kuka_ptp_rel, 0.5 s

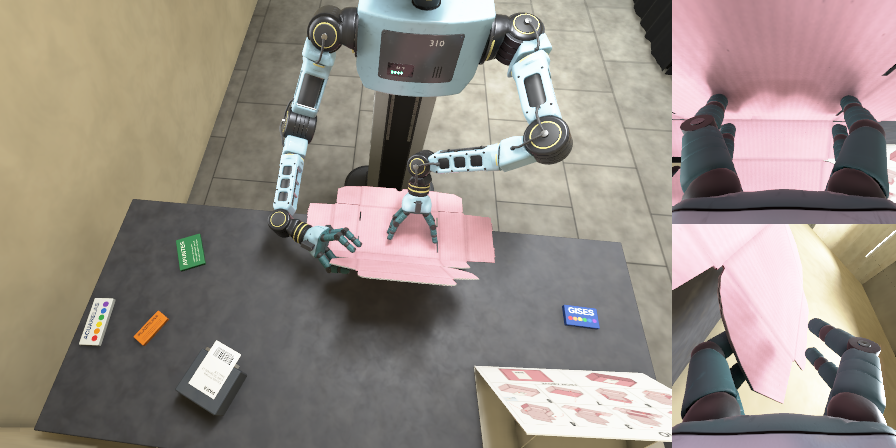R joints 19 18 -10 64 120 -67 -138, 568 -123 891, 40 91 9, -57 17 81, 49, tips 19 -32 131, 19 33 131, -19 33 131, -19 -33 131. L joints 80 19 -124 112 28 -74 29, 427 48 775, 59 1 -81, -2 100 0, 112, tips 18 67 131, 19 -66 131, -19 -66 131, -19 66 131. Torso joints 691. Base. Camera 961 -89 1807, -47 -8 -88, -12 99 -3

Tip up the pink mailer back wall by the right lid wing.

R: PTP_REL {A1 -9.98, A2 5.22, A3 1.75, A4 17.04, A5 -1.50, A6 -3.66, A7 -11.07}
R: GRIP(46.6)
R: SET_thumb({thumb_x 0.1, thumb_y -1.0, thumb_z 0.5})
L: PTP_REL {A1 -0.06, A2 -0.03, A3 -0.03, A4 -0.13, A5 -0.03, A6 0.09, A7 -0.01}
L: SET_thumb({thumb_x 0.5, thumb_y -1.4, thumb_z 0.9})
